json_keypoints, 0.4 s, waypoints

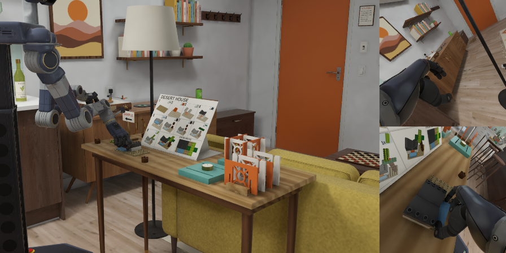R 415 84 17, 10 8 -99, 51 -86 -2, 36, tips 16 12 112, 15 81 111, 6 45 63, -10 43 56, -22 42 51. L 303 599 143, 22 39 -89, -45 -77 -45, 46, tips 15 -16 124, 24 -77 126, 6 -78 126, -10 -40 66, -21 -39 59. Base. Camera 210 -1856 523, 27 94 -20, 96 -27 0
{"right": {"points": [402.4, 74.3, 135.7, 400.4, 107.9, 17.2, 429.1, 60.0, 16.3], "thumb": [15.5, 11.8, 111.7], "index": [15.0, 80.8, 111.1], "middle": [6.2, 44.6, 63.0], "ring": [-10.5, 42.8, 55.7], "little": [-22.0, 41.9, 50.6]}, "left": {"points": [276.8, 552.9, 250.1, 288.2, 573.8, 127.9, 318.4, 625.1, 157.6], "thumb": [14.6, -15.9, 124.4], "index": [23.9, -77.2, 125.7], "middle": [6.4, -77.6, 125.6], "ring": [-10.2, -40.4, 65.7], "little": [-21.3, -39.4, 59.5]}, "base": [0.0, 0.0, 0.000]}

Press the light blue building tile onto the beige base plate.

{"right": {"points": [402.0, 74.7, 129.6, 403.8, 101.9, 11.0, 424.8, 66.9, 10.3], "thumb": [16.6, 31.0, 107.6], "index": [18.0, 62.9, 106.2], "middle": [6.2, 44.6, 62.9], "ring": [-10.7, 43.0, 55.6], "little": [-21.5, 41.9, 50.5]}, "left": {"points": [276.9, 552.8, 250.0, 288.4, 574.0, 127.9, 318.4, 625.0, 157.5], "thumb": [14.8, -16.7, 125.1], "ring": [-10.5, -41.0, 64.8], "little": [-20.7, -39.5, 58.9]}, "base": [0.0, 0.1, 0.000]}
